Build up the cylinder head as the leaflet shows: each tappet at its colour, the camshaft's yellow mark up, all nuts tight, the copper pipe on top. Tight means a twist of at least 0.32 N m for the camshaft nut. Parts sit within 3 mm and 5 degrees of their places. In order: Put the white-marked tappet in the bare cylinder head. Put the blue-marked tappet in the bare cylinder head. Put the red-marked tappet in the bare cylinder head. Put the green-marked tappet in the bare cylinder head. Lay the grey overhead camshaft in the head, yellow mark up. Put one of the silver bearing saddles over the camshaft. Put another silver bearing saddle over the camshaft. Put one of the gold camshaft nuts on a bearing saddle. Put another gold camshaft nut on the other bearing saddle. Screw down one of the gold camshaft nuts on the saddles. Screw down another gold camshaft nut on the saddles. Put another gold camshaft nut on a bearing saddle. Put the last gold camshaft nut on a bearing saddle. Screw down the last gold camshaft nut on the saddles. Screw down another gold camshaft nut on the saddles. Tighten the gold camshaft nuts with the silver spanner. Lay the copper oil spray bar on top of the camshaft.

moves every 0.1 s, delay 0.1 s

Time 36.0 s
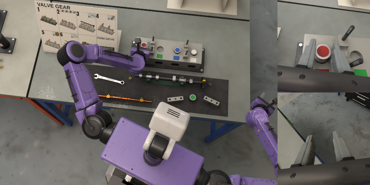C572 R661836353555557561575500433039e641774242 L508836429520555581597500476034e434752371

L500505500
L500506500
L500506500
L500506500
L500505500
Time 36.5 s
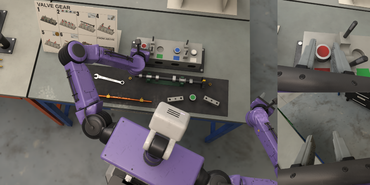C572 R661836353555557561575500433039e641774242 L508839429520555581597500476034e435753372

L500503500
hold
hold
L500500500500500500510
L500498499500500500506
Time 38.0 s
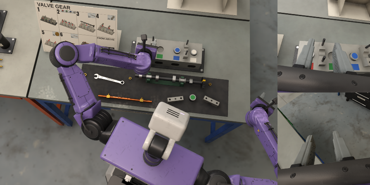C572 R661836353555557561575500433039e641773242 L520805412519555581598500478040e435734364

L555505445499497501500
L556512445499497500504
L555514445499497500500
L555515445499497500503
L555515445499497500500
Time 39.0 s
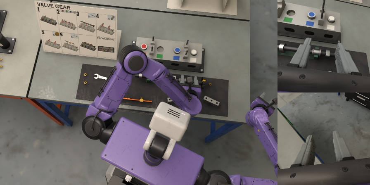C572 R661836353555557561575500433039e641774242 L566819365510557582599500488056e500736355

L527553472500499500500
L515561486500500500500e531552496
L505558496e516553507
L501546500e506546511
L499528501
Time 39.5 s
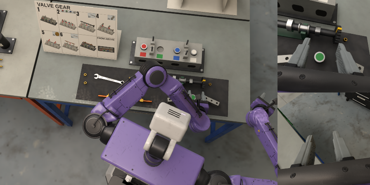C572 R661836353555557561575500433039e641773242 L572840359509557582599500489056e514756352

hold
hold
hold
L499500501
hold
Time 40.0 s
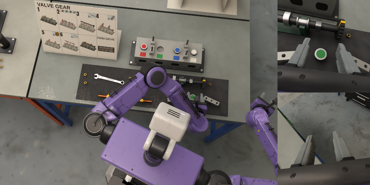C572 R661836353555557561575500433039e641773242 L572843359510557582599500488056e514759353

hold
L500511503e499514504
L500522506e499523505
L500529507e499529505
L501527507e499528504
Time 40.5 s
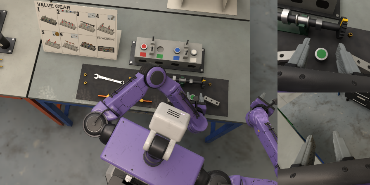C572 R661836353555557561575500433039e641774242 L572850361510557582599500488056e513765354

L501522504e497526504
L500518503500500500487e496522504
L499513502e499514501
L500507502
hold
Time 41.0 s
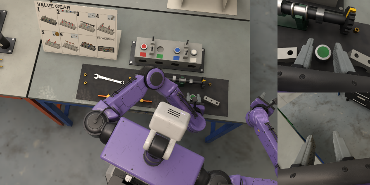C572 R661836353555557561575500433039e641773242 L572856362510557582599500488043e513773355

hold
hold
L499499500500500500460
L499500500500500500460
L499500500500500500466
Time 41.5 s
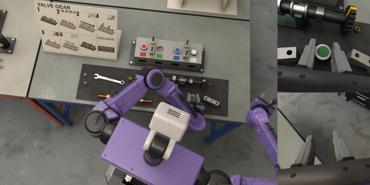C572 R661836353555557561575500433039e641773242 L572856362510557582599500488033e513773355

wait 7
L501500499
hold
hold
hold
L499486501
L497471504
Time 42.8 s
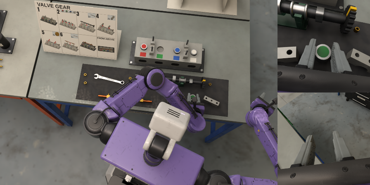C572 R661836353555557561575500433039e641773242 L572856362510557582599500488033e513773355

L490456514500499500500
L481453526500498500500
L471459540500497500500
L465470551500497500500
L461480558500496500500
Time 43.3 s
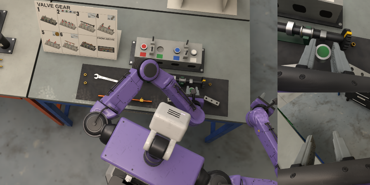C572 R661836353555557561575500433039e641773242 L566840372509557582599500489033e501759365

L459486560500496500500
L459489559500496500500
L458490559501497500500
L459491559501497500500
L458491559501497500500
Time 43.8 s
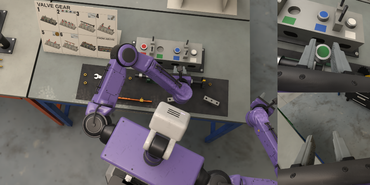C572 R661836353555557561575500433039e641773242 L549834397505557582600500494033e478754374

L460491557500496500500
L462491554
L468493547500497500500
L474497538
L482507525
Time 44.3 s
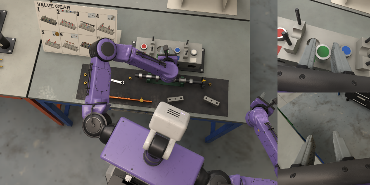C572 R661836353555557561575500433039e641773242 L532830422501557582600500499033e461754377

L490514514
L496513505
L499507502
hold
hold
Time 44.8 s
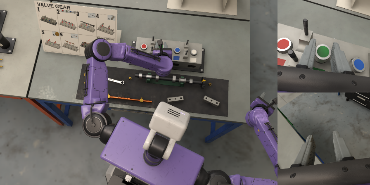C572 R661836353555557561575500433039e641773242 L529835426501557582600500499033e459757377

hold
L500500500500499500500
L500501500
L500502500
L500504500
L500505500
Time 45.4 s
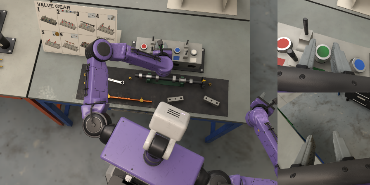C572 R661836353555557561575500433039e641773242 L529835426500557582600500500033e460757377

L500506500
L500507500
L500507500
L500507500
L500507500
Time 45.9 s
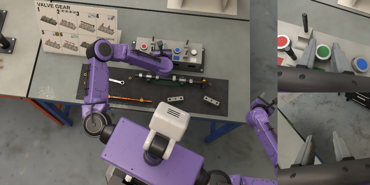C572 R661836353555557561575500433039e641773242 L529838426500557582600500500033e461759378

L500506499
L499504499
L499502500
hold
hold
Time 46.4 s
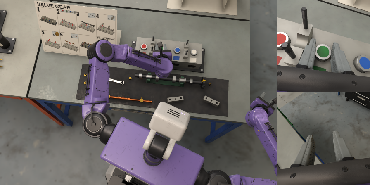C572 R661836353555557561575500433039e641773242 L529840426500557582600500500033e461760378

hold
L500500500500500500510
L500498499500500500506
L500488496
L500478492500499499500
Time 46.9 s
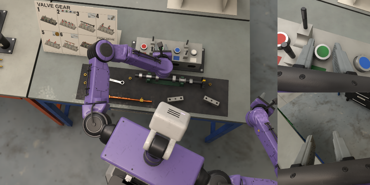C572 R661836353555557561575500433039e641773242 L529839426500557582600500500039e461759378

L501473483500496494500
L504479474501492486500
L508491459501485472500
L511503448501478459500
L512511438501473450500
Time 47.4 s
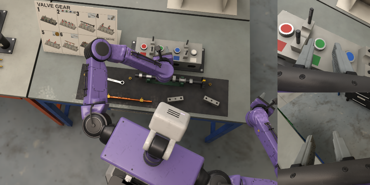C572 R661836353555557561575500433039e641773242 L532832410504556583592466519039e459757377

L513514435501471447500
L513514433502471446500
Re500500499 L513515433502471446497e531539500
L512520438502473449500e528554497
L510527446501477455496e522564493
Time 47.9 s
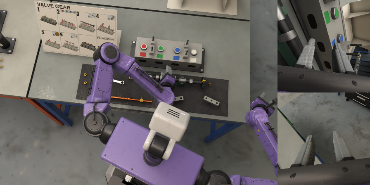C572 R661836353555557561575500433039e641773242 L537839382510549587527415545034e468772378

L506531464500484470500e514559490
L503531482500492485500e504545491
L500521496e498527494
Le497513497
hold
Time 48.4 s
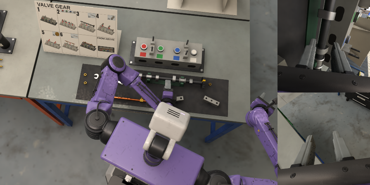C572 R661836353555557561575500433039e641773242 L538848376510547588505412547034e471790375

hold
L500500499
L500501501
L501506509e491510498
L502510518e482521495
L502513523e477526493
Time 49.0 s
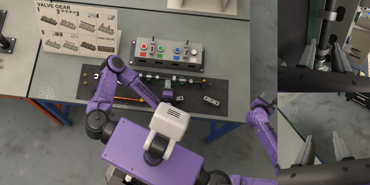C572 R661836353555557561575500433039e641773242 L538850378510547588505412547034e469793374

L501511522e479525492
L500510519e484517494
L501508515500500500496e489512496
L501505510
L501502506
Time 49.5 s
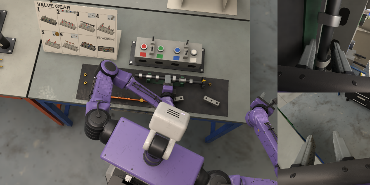C572 R661836353555557561575500433039e641774242 L539854386510547588505412547030e462800372

hold
hold
hold
L500500499500500500470
hold
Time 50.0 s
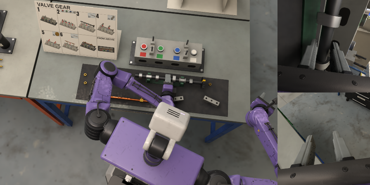C572 R661836353555557561575500433039e641774242 L539854387510547588505412547022e462801372

hold
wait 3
L500486501
L501471504501501500500
L503455516502501499500
L506443528505501496500
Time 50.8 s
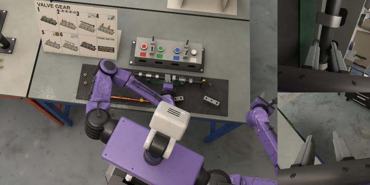C572 R661836354555557561575500433039e641774242 L539847389510548587508412548022e461797374

L505437538506500495500
L506435543506501495500
L506435547506502495500
L506438547506502496500
L505442546506501496500
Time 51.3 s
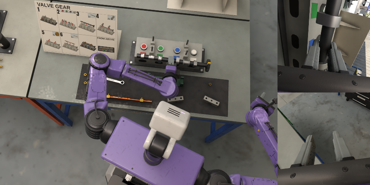C572 R661836353555557561575500433039e641774242 L542823409514543589507410542022e454787376

L504449542506501496500
L504465537505501496500
L503483530505501497500
L501503519504500497500
L500518509
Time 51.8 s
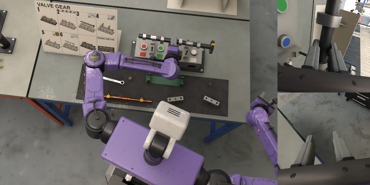C572 R661836353555557561575500433039e641774242 L544814423516538591506408538022e451785377

L500527501
L500529498
L500527497
L501523496
L500515496
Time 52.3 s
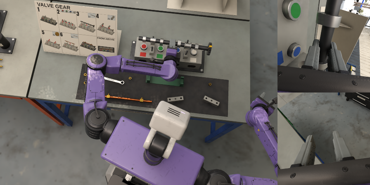C572 R661836354555557561575500433039e641774242 L544828424516538591505407537022e452791375

hold
hold
hold
hold
hold
L500494497
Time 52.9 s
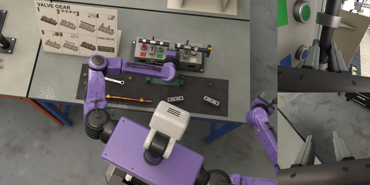C572 R661836354555557561575500433039e641774242 L544830424516538591506407537022e453792375

L499493496
hold
hold
hold
hold
L500495497499498499500
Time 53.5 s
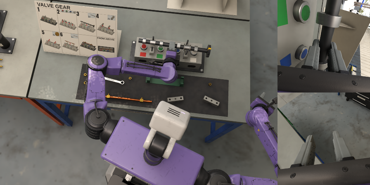C572 R661836353555557561575500433039e641774242 L544830424516538591505407537022e453792375

L499496497497495500500
L499497497497494500500
L500498497
L501500497
L500501497
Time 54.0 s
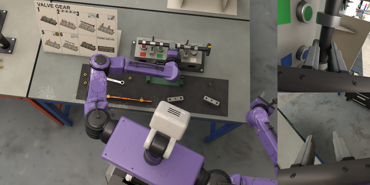C572 R661836353555557561575500433039e641774242 L544831424510542590505409541022e456791375

L499501497501500498500
L499501497
L500501497
L500502497
L500501497
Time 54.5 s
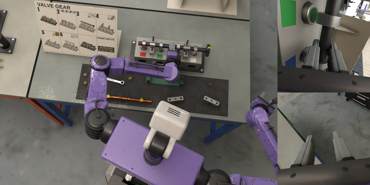C572 R661836353555557561575500433039e641774242 L544834424510542590505409542022e456792375

L500501497
L500501498
L500501498
L499499498502500497500
L499497497
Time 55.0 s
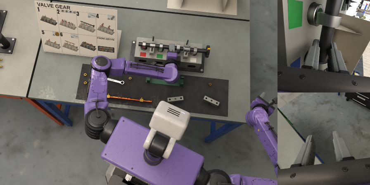C572 R661836353555557561575500433039e641774242 L544836424510542590505409541022e456794375

hold
hold
R488499500499491500500 L500499499500500499510
R477500501499481500500 L499498497
R462501502498469499500 L498494487
R454503504497462499500 L497493475500501500500
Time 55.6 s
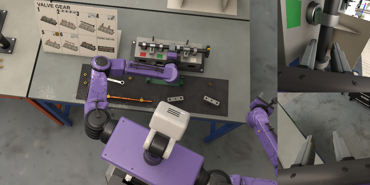C572 R655836354544558569585499447039e641773239 L544835423511541591504409541032e456793375

R448504504495456499500 L499492468504508505500
R447504503495455500500 L500494466508517512500
R451502502497459500500 L501498468510523516500
R458501502498465500500 L503499471511525518500
R463501501498469500503 L504501474511525518500
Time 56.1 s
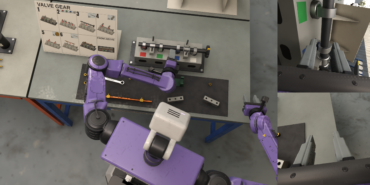C572 R634838355499563578600496505039e640771235 L544832409526534590526407527032e450790375

R465502501498470500500 L505502474512526518500e479496497
R464502500498470500500 L505503474512527519500
R462502499498468500500 L504502472513529519503
R457502498497464500500 L504503467515533522500
R451502496497459500500 L505504462516537525500
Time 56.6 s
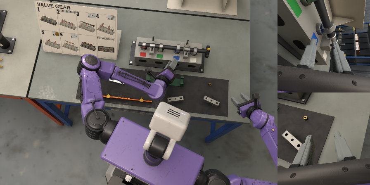C572 R620839355469565569590496544042e641770241 L545833399550529582554416497035e441787374

R449502496497456500500 L505505457518540528500
R451503495497457500500 L505506456518541529503
R462507496497466500500 L504507455518542529500
R474511497498476499500 L503508455518542529500
R487510498499488499500 L502508454518543529500
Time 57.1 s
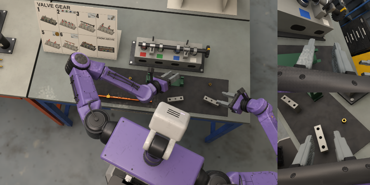C572 R601841354437568538551500586042e642771257 L547836380577537552564450441038e432777373

R495506498 L501508454518542529503
R499502499500499500500 L500508455518542528500
L499509457517540527503
L498512467514532522500
L498515478510522517500
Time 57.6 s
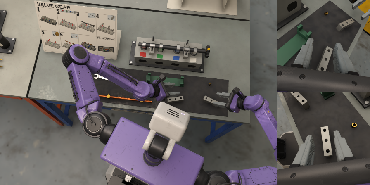C572 R598843353435568533544500590042e641772259 L547839361578560516526492404044e440757375

L498513489505512510500
hold
L499502499
hold
hold
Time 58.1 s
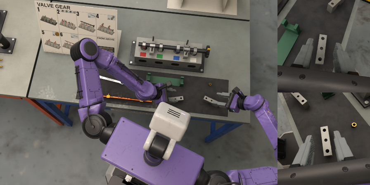C572 R598843354435568533544500590042e641772259 L546843357572568509512501401044e446752375

hold
hold
L501500501
L501502502
hold
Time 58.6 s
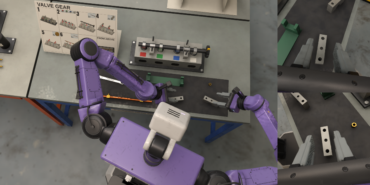C572 R598843353435568533544500590042e641772259 L547843357572568509512501401044e446752375

hold
hold
hold
R498511501 L501511499
R496523502 L502522499499500501500
R495529502 L503528500
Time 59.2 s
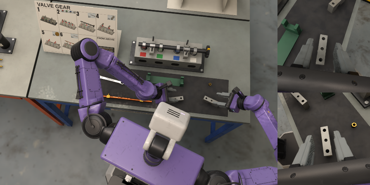C572 R598846354435568533544500590042e641773260 L547847357572569509512501401044e448755376

R496527503 L503526501
R497522502 L503521501
R497519501500500500488 L502518499500500500486
R498512500 L501512500
hold
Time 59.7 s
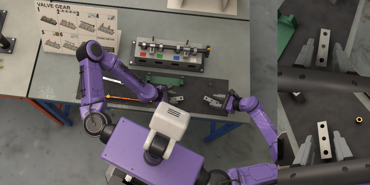C572 R597856355434568533544500590030e640777264 L548856357572569508512500401030e450763378

R500502500
L500500500
R500500500500500500470 L500500500500500500470
hold
hold
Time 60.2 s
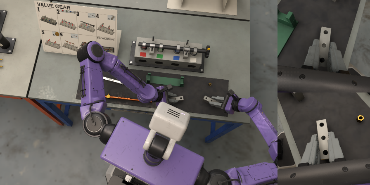C572 R596857355435568533544500590022e640778264 L548857357572569508512500401022e450764378

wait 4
Re500504498
Re500508496
R500493500 L500494500
R499479501 L500480501500499500500e501479497
R497461505500502500500 L498463504500497500500
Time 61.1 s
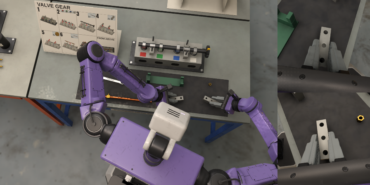C572 R597855355435568533544500590022e640779263 L548855358572569509512500401022e450762378

R494444510500505500500 L496447509500495500500
R488438520500511500500 L491441518500489500500
R481440533500518500500 L486441532500482500500
R474450546500525500500 L480448546500474500500
R469460557500530500500 L476458559500468500500
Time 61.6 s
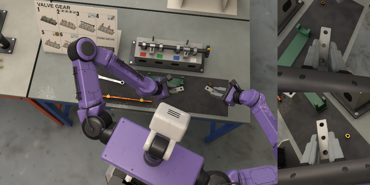C572 R591831365442569544560500580022e641769263 L544832367569569522530500405022e443741370

R467469560500532500500e485468545 L473467563500465500500
R468476557501531500500e478461550 L473476561500465500500
R471481552501529500500e470454551 L474480557501467500500
R473483549501528500500e464458551 L475483555501468500500
R474484549501528500500e461469550 L474482554501469500500
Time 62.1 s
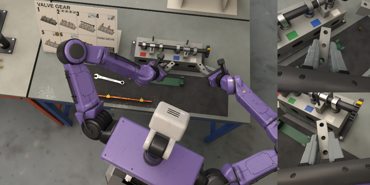C572 R578821389466569564589500546022e631752283 L534821392551569552572500430022e439732364

R473483551501529500500 L472482556500468500500
R471481555501531500500 L470481559500465500500
R471480556501532500500 L470481559500465500500e517488497
R473484551501530499500 L473484553500468500500
R478491540501524499500 L478490542500475500500
